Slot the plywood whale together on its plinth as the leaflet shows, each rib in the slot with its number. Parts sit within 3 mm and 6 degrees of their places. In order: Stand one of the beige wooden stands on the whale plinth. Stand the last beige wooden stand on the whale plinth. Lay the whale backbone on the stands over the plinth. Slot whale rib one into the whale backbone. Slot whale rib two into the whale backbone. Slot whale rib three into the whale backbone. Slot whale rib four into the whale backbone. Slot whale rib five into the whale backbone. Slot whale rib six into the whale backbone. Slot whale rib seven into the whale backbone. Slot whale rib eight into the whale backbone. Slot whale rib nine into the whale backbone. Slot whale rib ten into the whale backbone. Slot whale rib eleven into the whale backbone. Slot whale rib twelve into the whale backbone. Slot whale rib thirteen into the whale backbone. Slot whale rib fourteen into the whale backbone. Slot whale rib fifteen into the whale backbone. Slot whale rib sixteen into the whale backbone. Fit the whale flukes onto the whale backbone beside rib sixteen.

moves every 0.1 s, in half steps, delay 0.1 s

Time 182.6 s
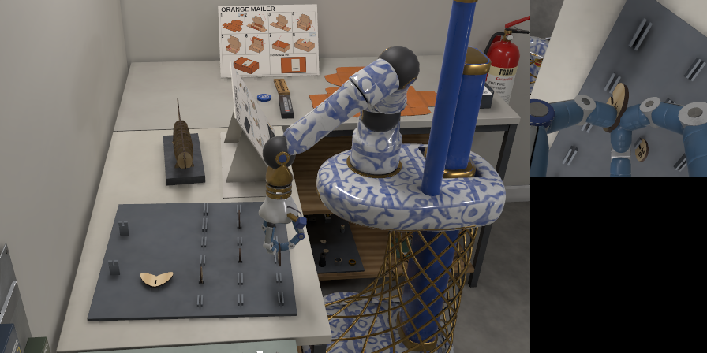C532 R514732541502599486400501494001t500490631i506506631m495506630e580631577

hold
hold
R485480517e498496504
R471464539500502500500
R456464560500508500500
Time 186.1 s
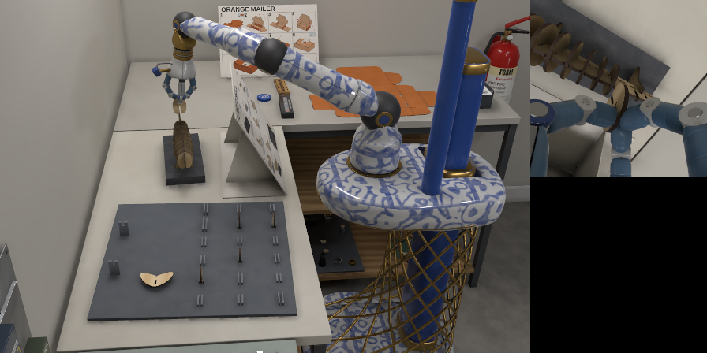C532 R438708693486599499482499598001t500490631i506506631m495506630e509652643

R498506506
hold
hold
R500508502e494510496
R502518502500502500500
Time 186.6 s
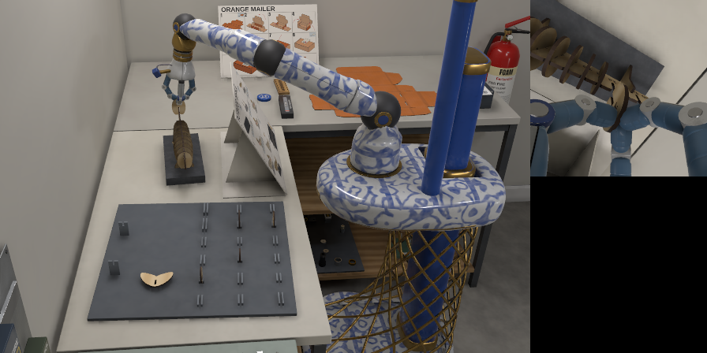C532 R437711697485599499482498598001t500490631i506506631m495506630e509653646

R502522502
R502522500
R500526498
R498530498t500515489i483488483m517488483
R500532500t500505497i493496495m506495495
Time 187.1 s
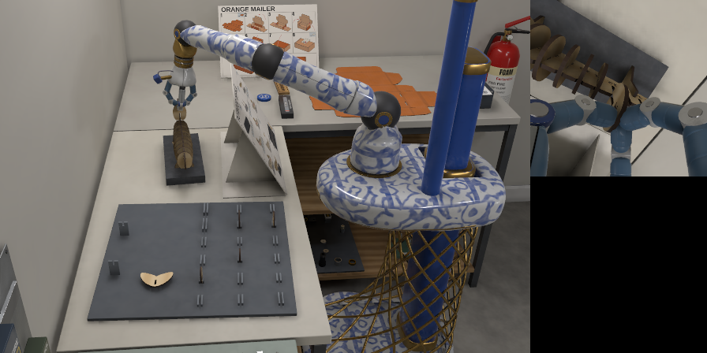C532 R437717698485599499483498598001t500490631i506506631m495506630e507656644

R502530500t500499500i501500500m499500500
R500522500t500498500i501501500m499501500
R500514502t500498500i502501500m498501500
Rt500498500m498501500
Rt500497500i503502500m497502500
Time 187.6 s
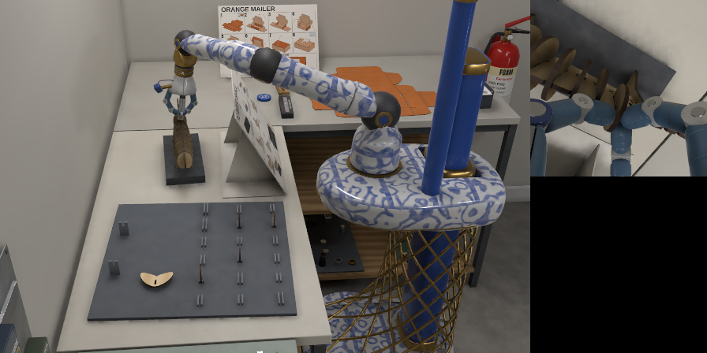C532 R437724698485599499483498598005t500488632i508507631m493507631e506658643

R500498502
Ri504501500m496501500
Ri503500501m497500501
Ri503500501m497500501
R500498500m498500501
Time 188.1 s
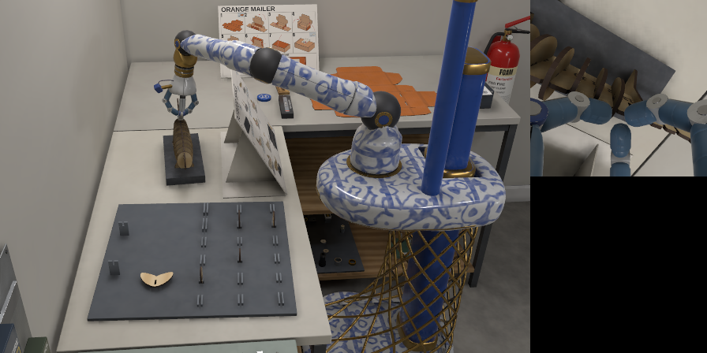C532 R437724698485599499483498598013t500485632i512508632m489508631e506658644

R500486500t500499501
R500472496t500497501i503501501m496501501
R505462474500496500500t500496501i504502501m496502501
R508462446500492500500i504502500
R511476424500482498500t500498500m498501500e514470438
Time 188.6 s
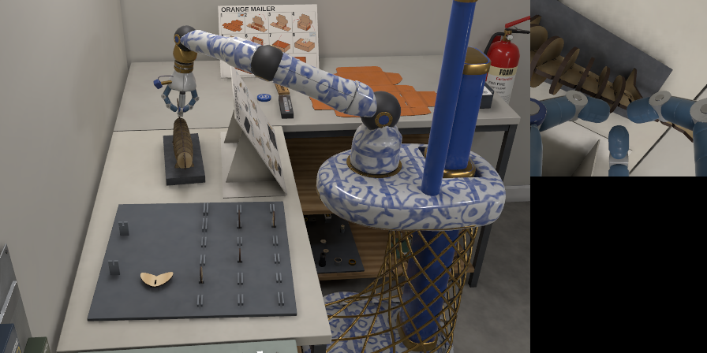C532 R437719696485599499481498598019t500482633i515509633m485509633e507655642

R515492410500472498500e516474431
R519504409500468498500e520474431
R521508411500466498500e522476437
R523510415498464498500e524476443
R525512415498464498500
